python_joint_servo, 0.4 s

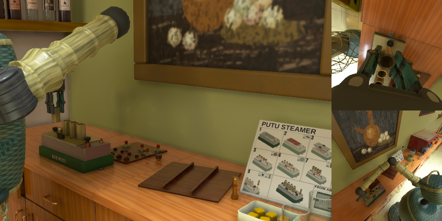R joints 115 -10 73 92 -64 -70 2, 537 363 219, -1 0 -100, 100 2 -1, 36. Torso joints 727. Base. Camera -324 -1175 536, 71 68 -19, 69 -72 1
arm.servo_j([2.010, -0.178, 1.278, 1.598, -1.112, -1.216, 0.035])
arm.gripper.move(0.036)
torso.move(0.727)
base.move(0.000, 0.000, 0.000)

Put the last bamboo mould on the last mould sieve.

arm.servo_j([2.009, -0.173, 1.273, 1.605, -1.115, -1.211, 0.035])
arm.gripper.move(0.031)
